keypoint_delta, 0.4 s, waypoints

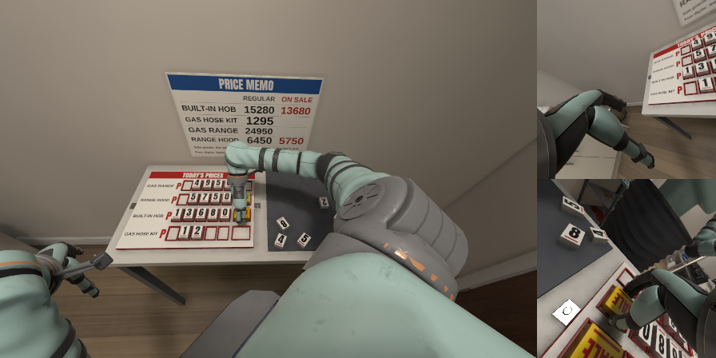R -61 603 361, 0 100 0, 3 0 -100, 39, tips 13 13 105, 18 65 105, 4 64 104. L -327 414 114, 0 100 0, 73 0 -69, 81, tips 13 10 103, 18 -89 104, 3 -90 105. Base. Head -47 47. Camera 632, 4 76 65, 100 -5 0

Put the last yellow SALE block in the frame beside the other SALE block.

R500500500500501510501501490t500496500i500504500m500507501 L500500500 B500500500
